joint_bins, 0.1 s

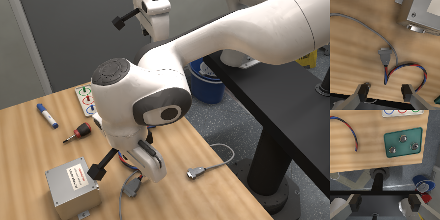R joints 21 2 4 114 0 64 25, 570 -121 237, 0 0 -100, 0 -100 0, 80. L joints 7 34 7 86 -1 64 34, 736 207 106, -8 -3 -100, 37 -93 0, 56. Camera 821 626 670, -27 -68 -68, -93 38 -1

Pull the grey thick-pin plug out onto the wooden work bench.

128 128 128 128 128 128 128 255 128 128 128 128 128 128 128 179
